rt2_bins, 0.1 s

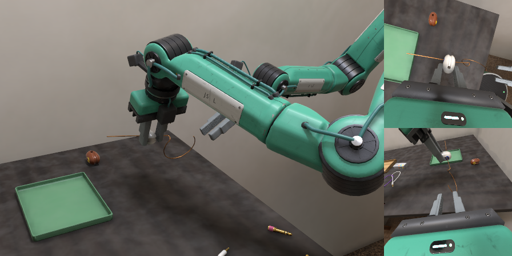R 573 210 83, 52 71 -47, 81 -59 1, 26. L 660 346 110, 31 -23 -92, -59 -81 0, 27. Camera 270 1135 487, 33 -87 -38, -94 -35 0

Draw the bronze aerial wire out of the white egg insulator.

0 128 128 128 128 128 128 195 128 128 128 128 128 128 214
